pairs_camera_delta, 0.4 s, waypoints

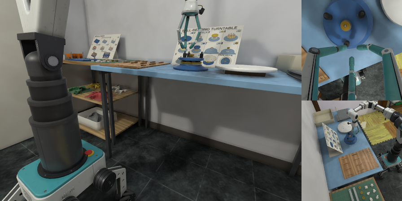R 189 -287 757, -2 93 37, 0 37 -93, 32, tips 0 -22 200, 19 11 200, -20 11 200. Base. Camera 879, 2 -94 -33

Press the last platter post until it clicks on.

position x=-1 y=+1 z=-2 rotation rx=-2.5 ry=+0.7 rz=+0.0 grip=+1 index index_x=+0 index_y=+1 index_z=+0 middle middle_x=+0 middle_y=+0 middle_z=+0 | base forward=+0 left=+0 turn_left=+0.0
